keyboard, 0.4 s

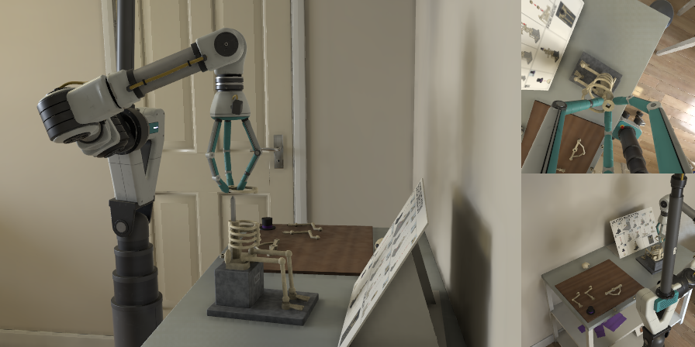R -66 218 1215, 0 100 -3, -96 1 29, 19, tips 0 -16 200, 14 8 200, -13 8 199. Camera 485, 0 16 99, 100 3 0

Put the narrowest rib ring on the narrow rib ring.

> a1 f15 x14
